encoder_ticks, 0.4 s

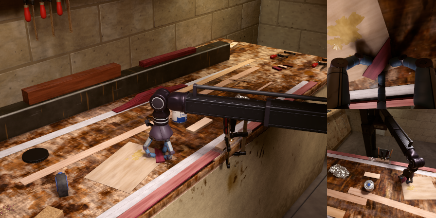R joints 67 261 261 0 -90 154, 428 -885 2, 0 0 -100, -76 65 0, 41, tips 0 -30 133, 23 14 132, -23 14 132. Torso joints 668. Camera 1442 9 841, -68 -59 -42, -65 76 -1
2810,261,261,2051,1025,3799,41,0,-30,133,23,14,132,-23,14,132,668

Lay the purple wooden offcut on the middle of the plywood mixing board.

2810,261,261,2051,1025,3799,20,0,-23,130,16,9,129,-18,8,129,668
